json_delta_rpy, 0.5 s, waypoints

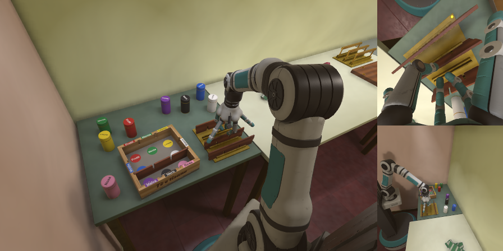R 431 -309 96, 0 0 -100, 95 -32 0, 22, tips 0 -19 146, 112 -37 130, 11 15 147, -11 15 146, -113 -37 129. Base. Camera 87 282 786, 49 -50 -71, -70 -71 1

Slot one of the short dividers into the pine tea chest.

{"arm": {"position": {"x": 0.8, "y": 1.6, "z": -0.5}, "thumb": {"thumb_x": 0.0, "thumb_y": 0.5, "thumb_z": 0.2}, "index": {"index_x": -0.5, "index_y": 0.2, "index_z": 0.5}, "middle": {"middle_x": 0.0, "middle_y": -0.5, "middle_z": -0.4}, "ring": {"ring_x": -0.1, "ring_y": 0.3, "ring_z": 0.2}, "little": {"little_x": 0.7, "little_y": -0.1, "little_z": -0.1}}, "base": {"forward": -0.1, "left": 0.2, "turn_left": 0.0}}
